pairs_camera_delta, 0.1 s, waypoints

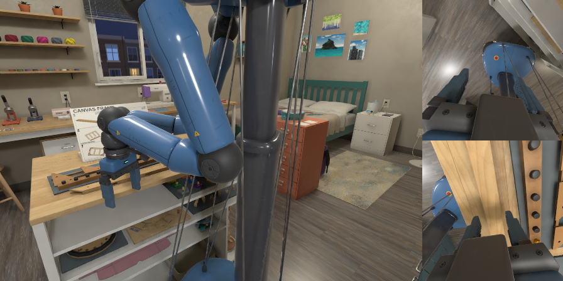R -362 111 971, 1 95 31, -60 -25 76, 52. L -260 159 662, 1 95 31, 39 -29 87, 94. Base. Camera 472, -1 -95 -31

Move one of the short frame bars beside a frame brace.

R: position x=+0 y=-14 z=-5 rotation rx=+0.1 ry=+0.1 rz=-0.4 | L: position x=+0 y=-1 z=+0 | base forward=+0 left=+0 turn_left=+0.1
